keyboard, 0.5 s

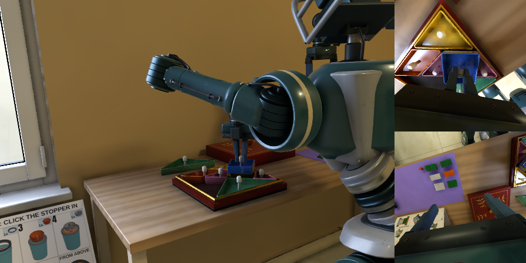R 463 84 1277, 0 100 0, -88 0 -48, 110. L 128 318 1085, 0 100 0, 89 0 -46, 14. Base. Camera 404, -1 20 98, 100 6 0

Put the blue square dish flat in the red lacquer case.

L> f8 s1 k1 x14
